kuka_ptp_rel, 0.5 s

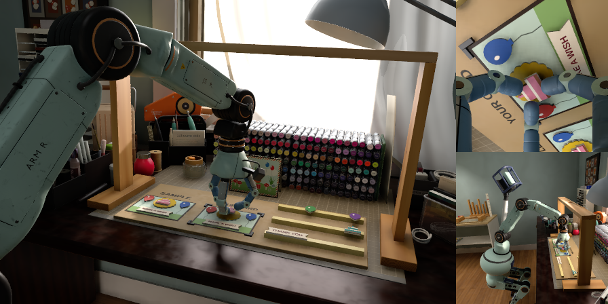R joints 20 20 83 5 64 -143, 523 -179 26, 0 0 -100, -51 86 0, 24, tips 0 -20 132, 17 10 132, -18 9 133. Torso joints 23. Base. Camera -275 -432 408, 91 30 -28, 32 -95 4

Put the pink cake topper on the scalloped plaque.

PTP_REL {A1 0.16, A2 0.37, A3 0.78, A4 0.09, A5 -1.13, A6 -0.29}
GRIP(8.8)
